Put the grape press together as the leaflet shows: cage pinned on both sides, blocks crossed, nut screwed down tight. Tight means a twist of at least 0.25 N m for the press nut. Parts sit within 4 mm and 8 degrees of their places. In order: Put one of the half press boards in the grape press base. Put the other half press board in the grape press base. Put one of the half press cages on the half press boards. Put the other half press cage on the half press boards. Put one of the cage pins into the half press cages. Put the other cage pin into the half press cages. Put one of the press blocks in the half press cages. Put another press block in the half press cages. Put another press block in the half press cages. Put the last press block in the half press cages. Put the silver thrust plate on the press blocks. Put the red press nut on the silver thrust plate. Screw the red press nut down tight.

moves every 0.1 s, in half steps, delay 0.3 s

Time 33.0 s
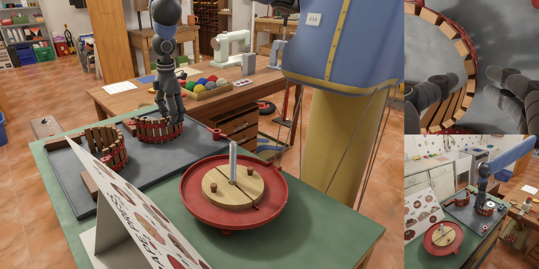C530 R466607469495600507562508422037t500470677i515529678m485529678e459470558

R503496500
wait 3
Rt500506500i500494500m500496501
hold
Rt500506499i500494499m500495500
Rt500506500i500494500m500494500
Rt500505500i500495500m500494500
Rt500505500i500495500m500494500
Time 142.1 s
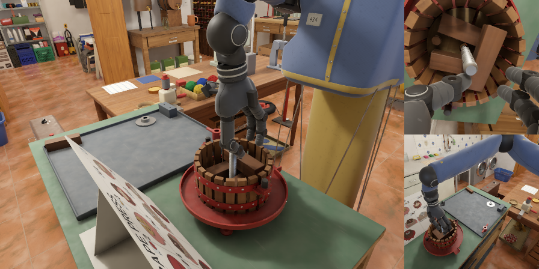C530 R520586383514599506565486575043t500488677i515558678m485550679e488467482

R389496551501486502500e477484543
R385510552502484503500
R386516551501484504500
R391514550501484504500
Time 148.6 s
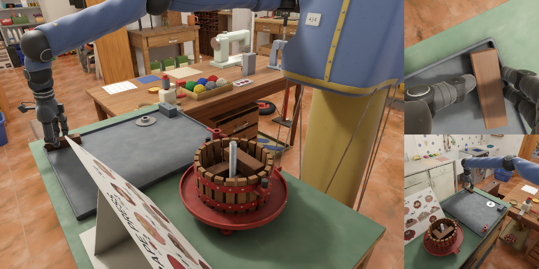C530 R362622458489599505482494598035t500495673i515548678m485557678e460508517

hold
Rt500509495
hold
hold
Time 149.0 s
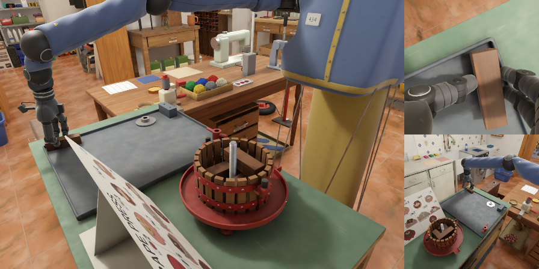C530 R362622458489599505482494598032t500497672i515548678m485555678e460508517

hold
hold
R505496504
hold
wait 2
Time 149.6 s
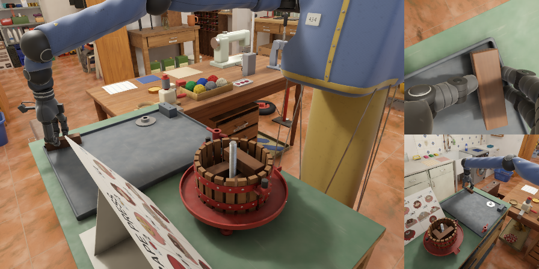C530 R362622458489599505482494598032t500498672i515548678m485556678e460508517

R506476501
R507452500
R515424497500494500500
R531412492500486500500
R558410478500480500500
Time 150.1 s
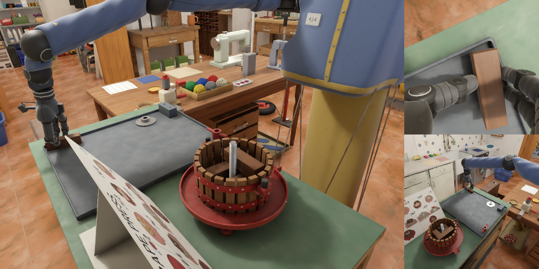C530 R362621458489599505482494598032t500498672i515548678m485556678e460507517

R584424463502476499500
R605446451502472499500
R613466445502470499500
R614478444500468497500
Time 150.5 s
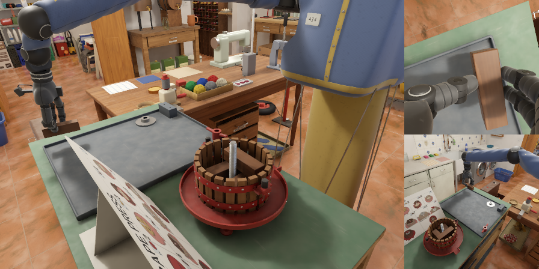C530 R368605456488599503474494596032t500498672i515548678m485556678e459493525

R616480443500466497500
R619480443499464498500
R619480443499464498500
R617480444500464497500
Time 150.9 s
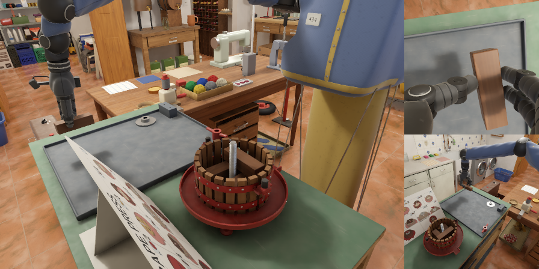C530 R390597445487599501454493589032t500498672i515548678m485556678e459482532

R618480441502462499500
R618480441500460500500
R619480443499460498500e514478471
R617480444500462497500e516480467
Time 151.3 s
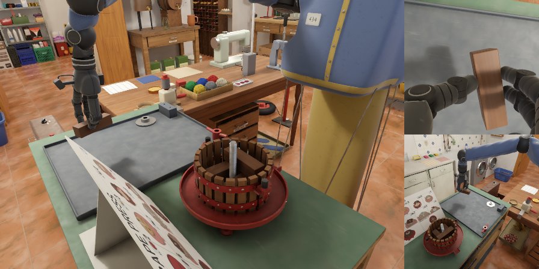C530 R413593433488599498433493574032t500498672i515548678m485556678e461476533

R617478444500462497500e518480460
R617480444500460500500
R617480444500460500500
R614480444499462498500
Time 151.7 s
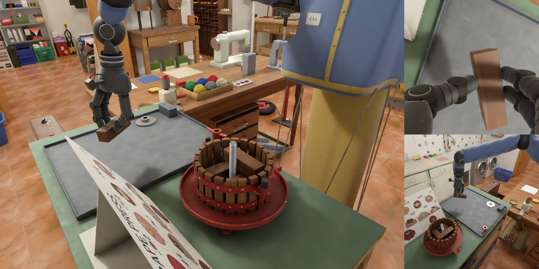C530 R437589421489599495415493552032t500498672i515548678m485556678e464470528

R614480444499464498500
R616480445500466500500
R616480445502466499500
R614478444502466499500e536482440
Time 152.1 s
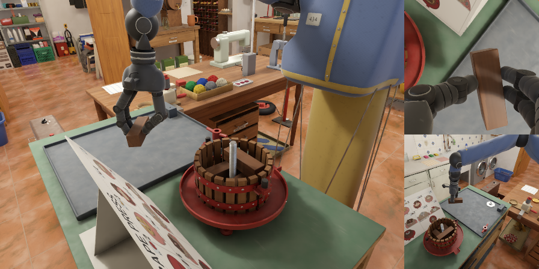C530 R460586408490599492404493526032t500498672i515548678m485556678e468465519

R616480445499468498500e538484439
R617480444499470498500
R616480445500472500500
R608484448500474500500
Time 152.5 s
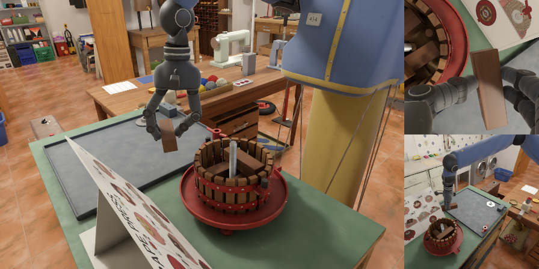C530 R483582397493599490400493502032t500498672i515548678m485556678e475461507

R595494455500480500500
R564516469499486498500
R536532485499490498500
R512528496
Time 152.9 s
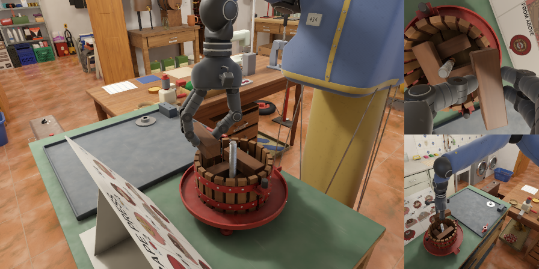C530 R506579385495599489402493481032t500498672i515548678m485556678e484458494

hold
R503498500
hold
hold
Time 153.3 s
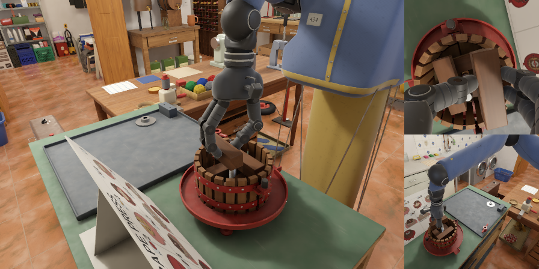C530 R515584380497599488404494474032t500498672i515548678m485556678e486460488

hold
R500498497
R499500498
hold
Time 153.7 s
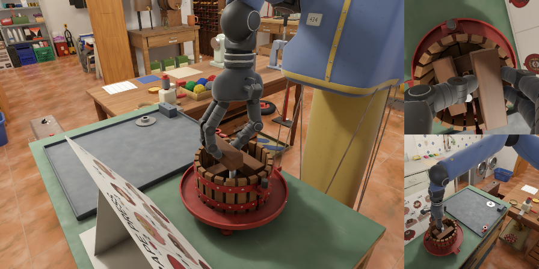C530 R515584381497599488404494474032t500498672i515548678m485556678e486461488

hold
hold
R505502504495498503500
R506506508492496506500
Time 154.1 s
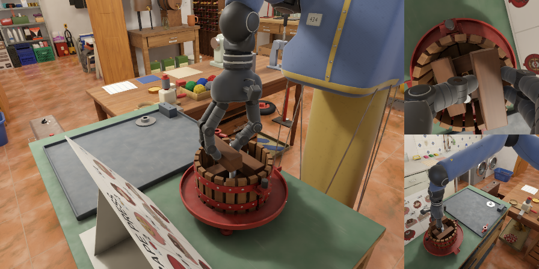C530 R515584380497599488404494474032t500498672i515548678m485556678e486461488

R504512509
R504518502
R504530499
R503538498498500501500
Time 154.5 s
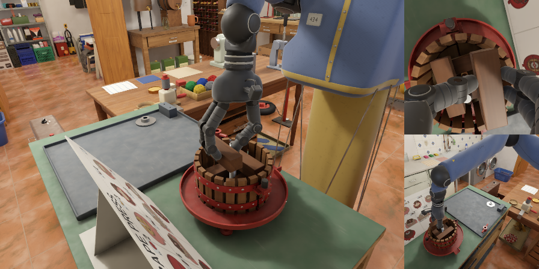C530 R515585381495599485404491473032t500498672i515548678m485556678e485461490

R503540500
R504538502
R503530500
R502518499
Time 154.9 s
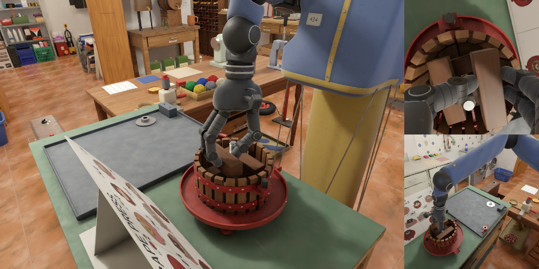C530 R515591381495599484404490473032t500498671i515549678m485556678e484465489

R503508500
hold
hold
hold
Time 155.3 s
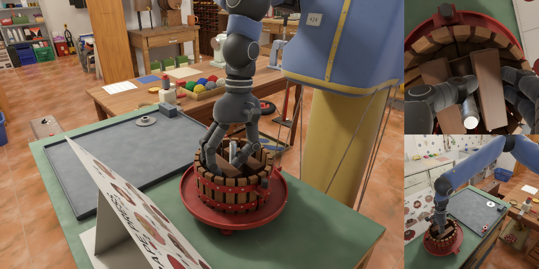C530 R515598381495598484404490473032t500498671i515549678m485556678e483469488

Rt500505498i500496500m500496500
hold
hold
Rt500498501i500499500m500499500
hold
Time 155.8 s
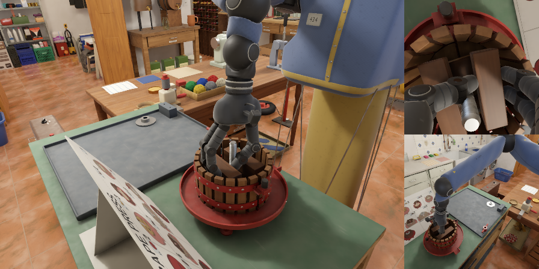C530 R515599382495598483404490473032t500498672i515549678m485556678e482469488

Rt500498501i500499500m500499500
Rt500498501
Rt500498501
Rt500498501
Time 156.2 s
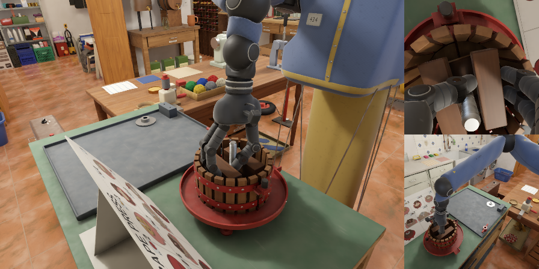C530 R515599382495598484404490473034t500496673i515549679m485556678e482469488

Rt500498501i500499500m500501500
Rt500498501i500500499m500501500
Rt500497501i500500499m500501500
Ri500501500m500499500
Rt500497501i500500501m500499500
hold
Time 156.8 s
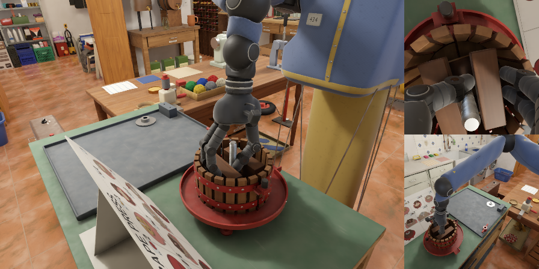C530 R515599382494598483404490473038t500493675i515549678m485556678e482469488

Rt500498501
R503488498t500498501
R502476499
R502460499
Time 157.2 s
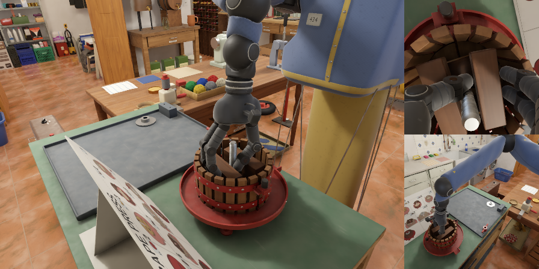C530 R515599382494598483404490473040t500490675i515549679m485556678e482469488

R503454500
R503468500
hold
hold
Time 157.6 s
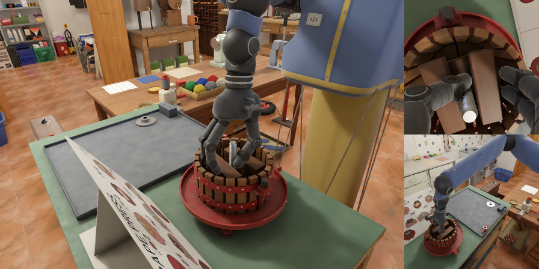C530 R515594381494598483404490473041t500489676i515549679m485556678e483467489

hold
hold
R503472500502502499500t500477500i500484499m500477499
R503442500502506499500
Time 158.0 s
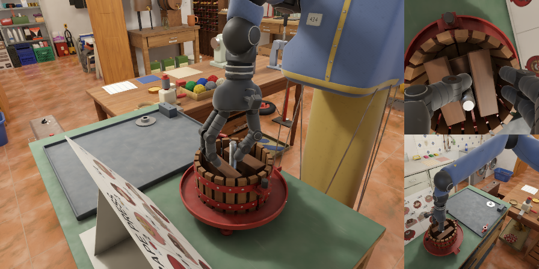C530 R515591381494598483404490473041t500489676i515549679m485556678e483465490

R500414507503510500500t500483500
R492406520503514500500m500493500e510446527
R466432553503518500500i500498500e486460554
R445472585503522498500e461486577
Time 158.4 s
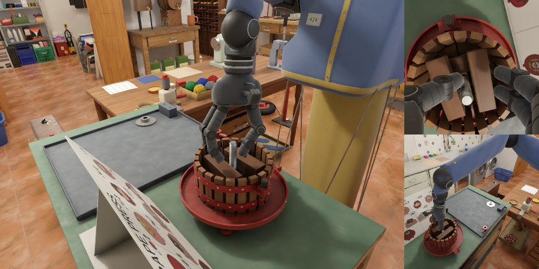C530 R515586381495599484404491475044t500472677i515538678m485540678e484462491

R432504605503524498500e449504587
R429516607503524498500
R431522607504526499500
R435522605506526498500
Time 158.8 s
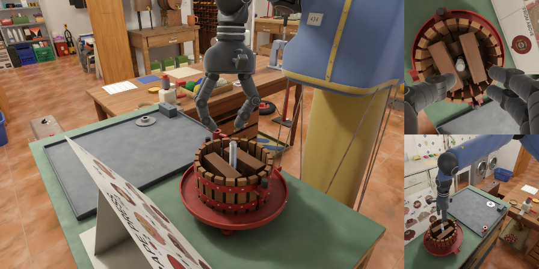C530 R509572392493599486401491487044t500466677i515533678m485533678e481453502

R433520606506528498500
R432518604505528497500e465516593
R431520607505530497500
R433518606505530497500
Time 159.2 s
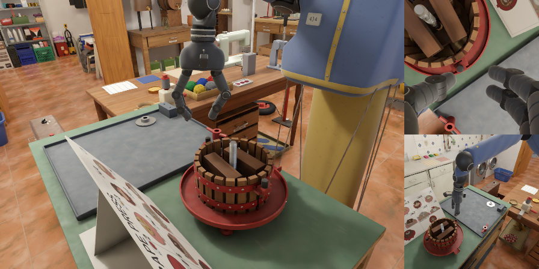C530 R494577414492599489400493505044t500466677i515533678m485533678e471456522

R431520607506530498500
R432518604504530499500e479522595
R432518604503530498500e484520599
R430518606503530498500
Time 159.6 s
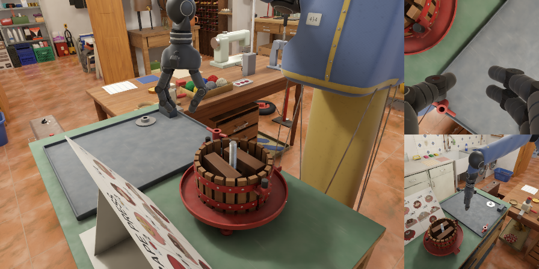C530 R479581437493600493403495526044t500466677i515533678m485533678e464459543

R431520607503528498500
R431520607503528498500
R432518604503528498500e498528594
R430518606503528498500e502526594
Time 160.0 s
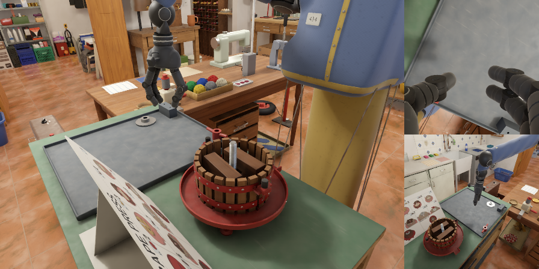C530 R464586460494600497411496546044t500466677i515533678m485533678e461464564

R432518604502526496500e506528591
R431520607502524496500e509532592
R433526603502524499500e510536584
R439538597502522499500e508540570
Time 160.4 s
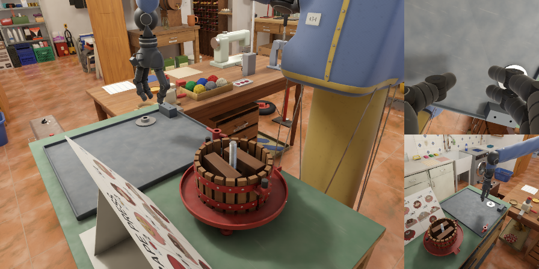C530 R450590482496600499422498563044t500466677i515533678m485533678e461470585

R457564567502520499500
R477586536502516499500
R494586512503512500500
R500564500501506502500
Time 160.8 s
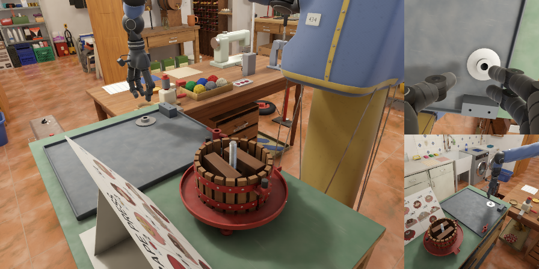C530 R436597504499600500434500575044t500466677i515533678m485533678e463477604

R503534498
hold
hold
hold
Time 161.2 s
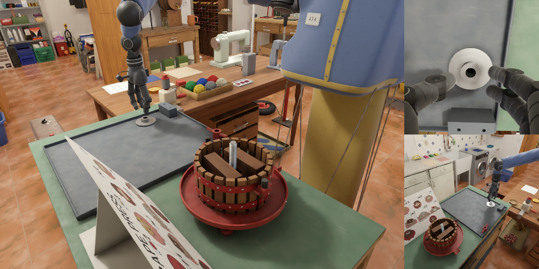C530 R433613509500600501441499581044t500466677i515533678m485533678e461485604

hold
hold
R503496498
R503496498
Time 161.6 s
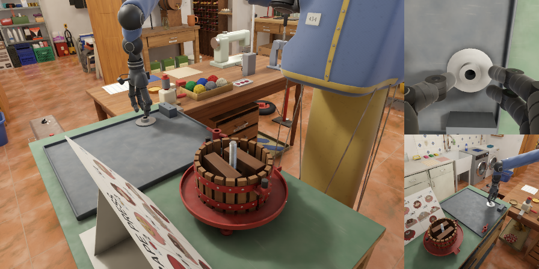C530 R433615509500600501441499581044t500466677i515533678m485533678e461486604

hold
hold
R506506501
R508516501e498508497
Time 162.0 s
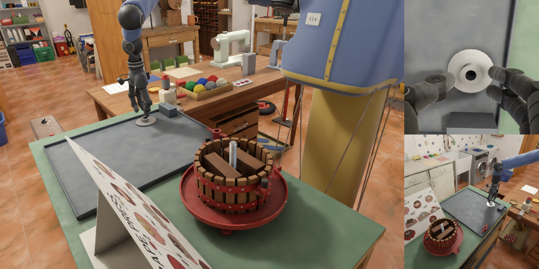C530 R433615509500600501441499581044t500466677i515533678m485533678e461486604

R508526501499502498500
R507530500e495528503
R506526501e495538506
R503518500e495536503
R503508500
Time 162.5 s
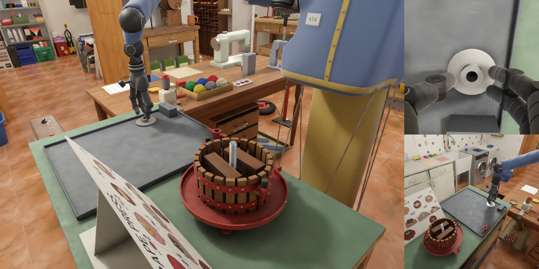C530 R434618509500600501441500581044t500466677i515533678m485533678e461487603

hold
hold
hold
hold
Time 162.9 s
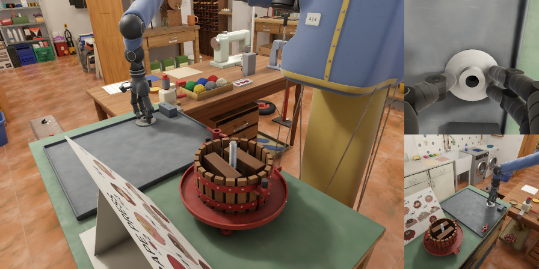C530 R434623509501600500441500581044t500466677i515533678m485533678e460493604

hold
R501496502
hold
hold
hold
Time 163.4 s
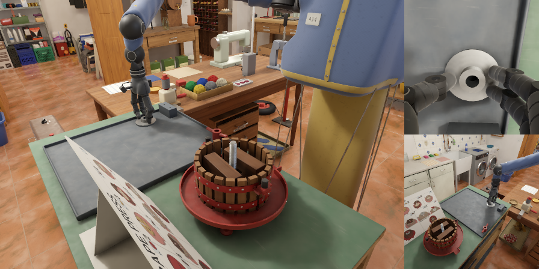C530 R434623509501600500441500581044t500466677i515533678m485533678e460493604

Rt500505500i500495500m500495500
hold
Rt500505500i500495500m500495500
Rt500502500i500495500m500495500
Rt500499500i500495500m500495500
Rt500499500i500495500m500495500
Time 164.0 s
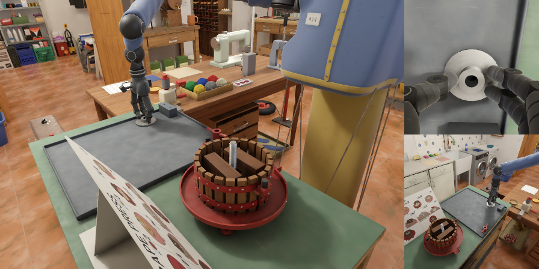C530 R434623509501600500441500581037t500470677i515529678m485529678e460493605

Ri500495500m500495500
Ri500495500m500501500
Rt500501500i500499500m500499500
Rt500509497i500495498m500494498
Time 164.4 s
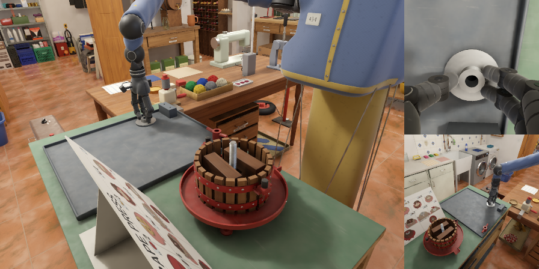C530 R434623509501600500441500581032t500470677i515524678m485524678e460493605

Rt500516495i500490496m500488496
Rt500514496m500490497
R504484499t500514495i500489496m500489496
R504464499t500515495m500488496
R505436494i500489496
R512410486t500517494i500487495m500486495
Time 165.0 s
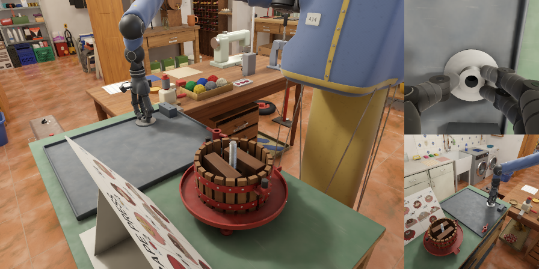C530 R434623510501600500442500581027t500472676i515521678m485522678e460493605

R526396467500498500500t500519493i500485494m500484494
R543400443t500520492e499452464
R558418420t500520493e493452439
R567438401503496500500e487462416
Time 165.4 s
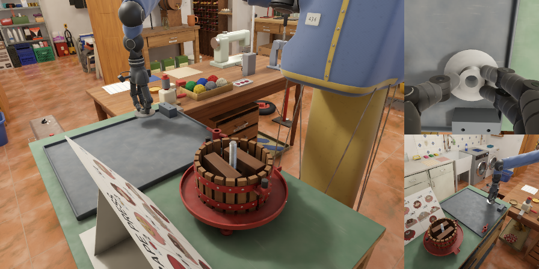C530 R435610508500600500441500581027t500472676i515521678m485522678e461489606

R574458394502496499500e486474407
R578468391e490472402
R577470394499498498500e501448397
R577468394e506446391
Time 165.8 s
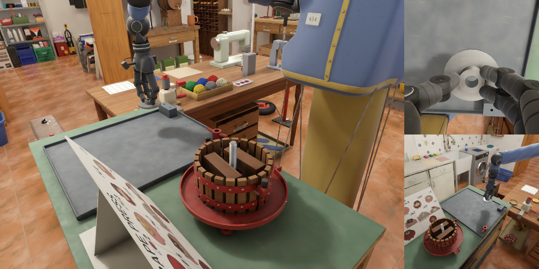C530 R446595491500600501440499580026t500473676i515520677m485522678e460479595

R577466394500496500500e505462393
R577470394e505482396
R576470393e508486394
R576470393499498498500e512486396
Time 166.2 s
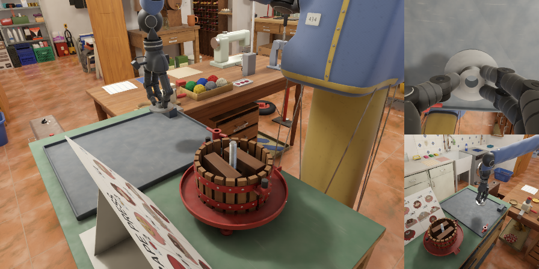C530 R461590468500600501439499579026t500473676i515520677m485522678e460469573

R575470395e518486397
R577470394497496500500e522488396
R577470394e527490396
R575470395e534484393
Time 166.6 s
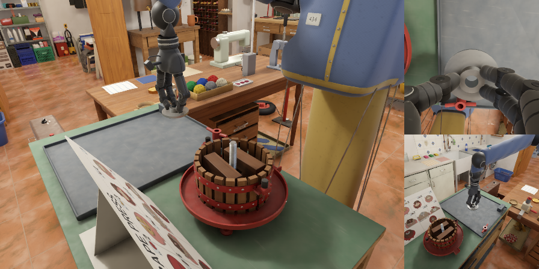C530 R476584446500600501437499578026t500473676i515520677m485522678e461465550

R575470395500498500500e552460390
R576468393500496500500e559458390
R579468393e555476395
R577470394e552494400
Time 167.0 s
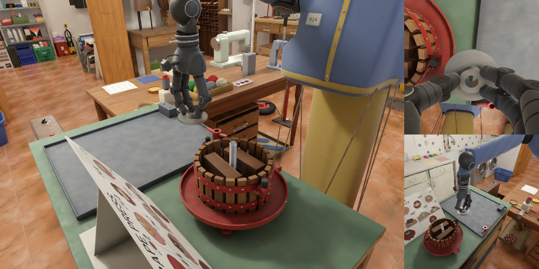C530 R491579423500600501436500577026t500473676i515520677m485522678e467461527

R572472400497498500500e552498407
R568474406e554498413
R553486426
R537508452
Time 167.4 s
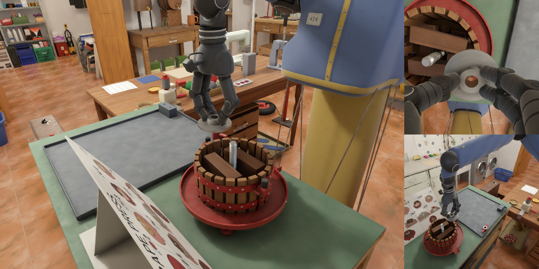C530 R506574401500600501435499576026t500473676i515520677m485522678e480454504

R518516477
R505508494
R503498500
hold
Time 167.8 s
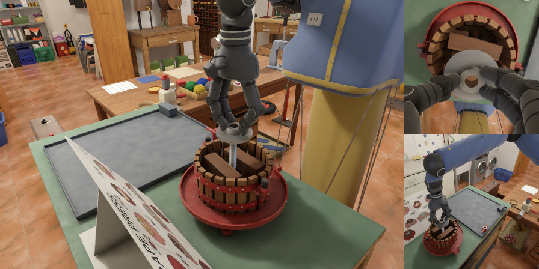C530 R516574387500600501434500575026t500473676i515520677m485522678e489455489

R504496499
hold
hold
R504498499
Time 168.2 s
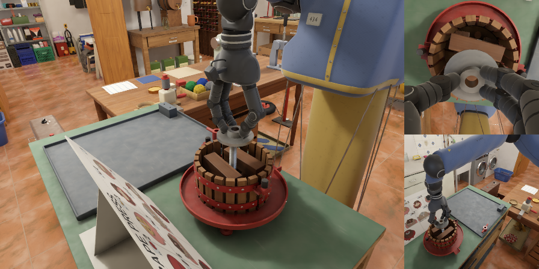C530 R516574387500600500434500575026t500473676i515520677m485522678e489456488

hold
hold
hold
R497500500
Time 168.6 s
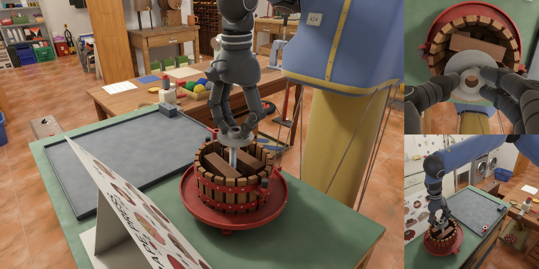C530 R516575386500600500434500575026t500473676i515520677m485522678e489456488

R493506500502500499500
R496508501
R500506500
R504506499
R506506501
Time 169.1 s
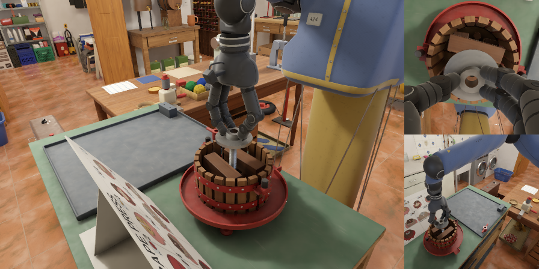C530 R515576387501600501434500576026t500473676i515520677m485522678e488457488

R504506502
R503504500
R502502499
hold
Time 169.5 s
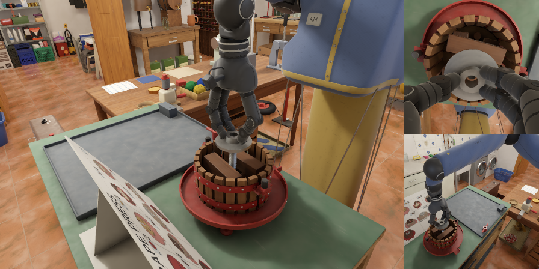C530 R515578387501600501434500575026t500473676i515520677m485522678e488458487

hold
hold
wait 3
R504494502
hold
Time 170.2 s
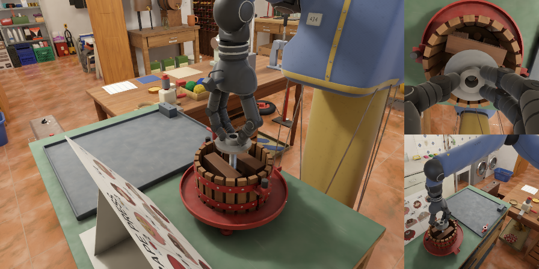C530 R515579387501600501434500575026t500473676i515520677m485522678e488459487

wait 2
R503506500
R503516500
R503528500
R503534500
